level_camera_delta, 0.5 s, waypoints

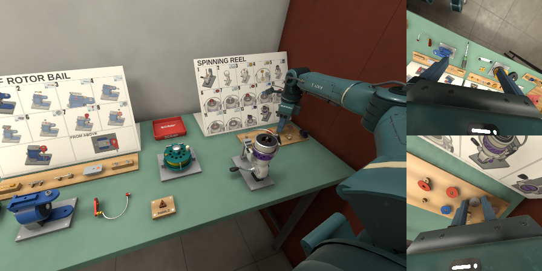R 321 417 586, 0 100 0, 54 1 84, 32. L -489 89 43, 0 100 0, -88 0 -48, 110. Base. Head -29 38. Camera 444, 0 62 79, 100 0 0

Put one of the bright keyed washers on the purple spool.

R499494499500500500482 B500500500
